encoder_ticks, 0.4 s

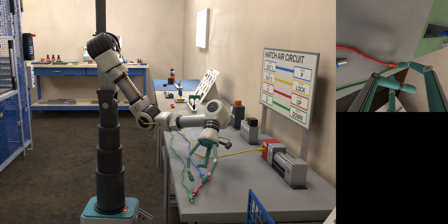R joints 31 0 27 74 -55 -95 78, 466 -597 39, -24 -62 -75, -26 -70 67, 53, tips 0 53 154, 20 11 199, -20 11 199. Torso joints 422. Base. Camera 402 -1666 545, -5 97 -23, 100 5 1
2401,2053,2357,2892,1422,972,2931,53,0,53,154,20,11,199,-20,11,199,422,0,0,2048

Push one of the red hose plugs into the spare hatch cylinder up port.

2389,2060,2364,2849,1432,1010,2965,53,0,53,155,20,11,199,-20,11,199,422,0,0,2048
